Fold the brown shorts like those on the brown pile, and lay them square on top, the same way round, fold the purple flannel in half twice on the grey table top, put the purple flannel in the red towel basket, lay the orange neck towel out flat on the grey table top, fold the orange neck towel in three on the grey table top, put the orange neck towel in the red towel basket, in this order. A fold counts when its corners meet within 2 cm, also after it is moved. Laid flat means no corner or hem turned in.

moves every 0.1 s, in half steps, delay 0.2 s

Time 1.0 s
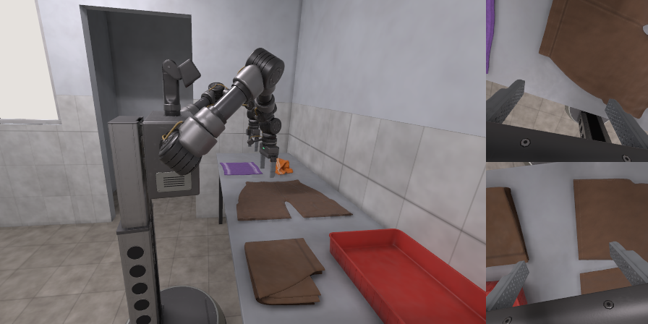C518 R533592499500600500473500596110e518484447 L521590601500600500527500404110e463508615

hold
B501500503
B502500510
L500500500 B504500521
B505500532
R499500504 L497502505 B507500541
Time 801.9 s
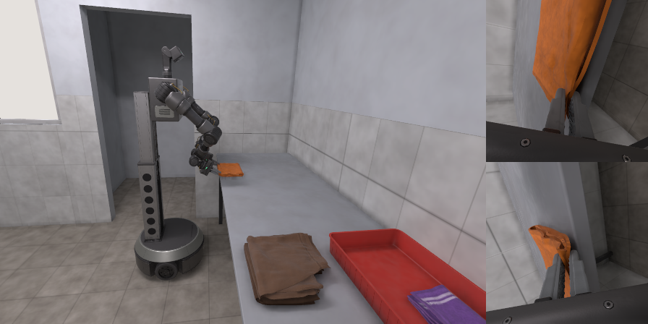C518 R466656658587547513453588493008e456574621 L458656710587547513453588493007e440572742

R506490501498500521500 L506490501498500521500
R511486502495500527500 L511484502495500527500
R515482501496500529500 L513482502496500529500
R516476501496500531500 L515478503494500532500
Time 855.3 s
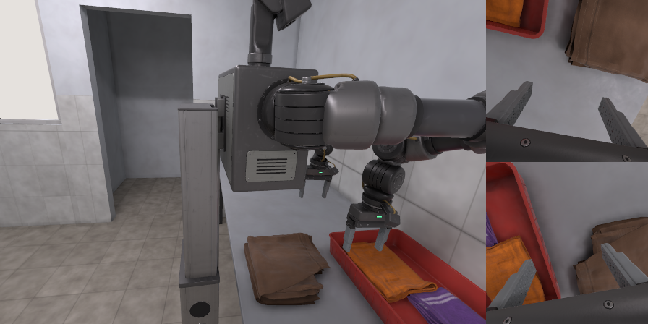C518 R589604383495600499401495485090e623508339 L577604463495600499401495485090e591508517

hold
hold
hold
hold
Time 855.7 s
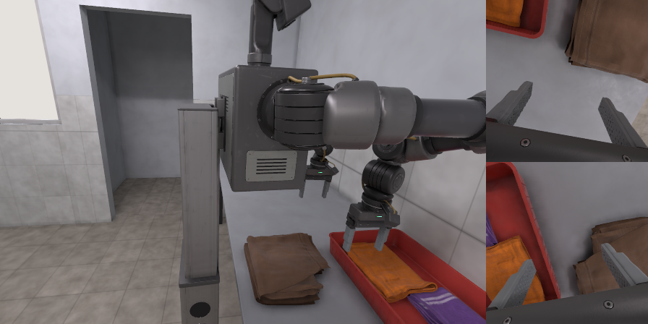C518 R589604383495600499401495485090e623508339 L577604464495600499401495485090e591508517

hold
hold
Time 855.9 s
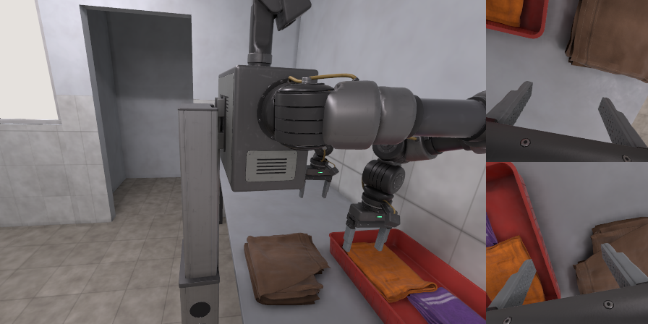C518 R589604383495600499401495485090e623508339 L577604463495600499401495485090e591508517

hold
hold
hold
hold
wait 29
done
